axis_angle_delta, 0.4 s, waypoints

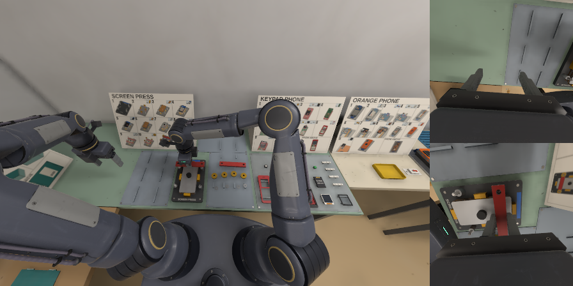R 387 134 74, 0 -1 -100, 100 0 0, 23. L 336 456 141, -1 0 -100, 0 -100 0, 82. Base. Camera 48 5 665, 62 2 -79, 3 -100 0

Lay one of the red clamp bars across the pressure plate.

right position: 0.0 0.1 -0.3; rotation: 0.99 -0.17 -0.01 0.2; gripper: 0.0
left position: 0.0 0.0 0.0
base: 0.0 0.0 0.0
